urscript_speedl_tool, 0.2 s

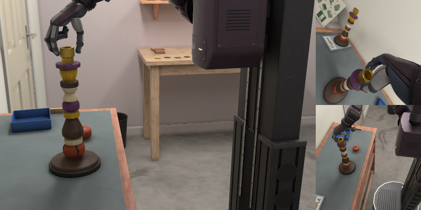R -224 167 978, 0 100 0, -87 0 -49, 40, tips 13 13 105, 19 66 106, 5 65 105, -8 33 54, -18 32 49. Base. Camera 1359, 0 30 95, 100 0 0

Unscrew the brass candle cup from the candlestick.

speedl(in_tool([-0.002, 0.000, 0.000, 0.01, 0.01, 2.04]), a=5)
rq_move(131)
set_thumb([0.000, 0.000, 0.000])
set_index([0.005, -0.002, 0.000])
set_middle([0.000, 0.000, 0.000])
set_ring([-0.005, 0.000, 0.006])
set_little([-0.001, 0.000, 0.006])
set_base([0.000, 0.000, 0.00])
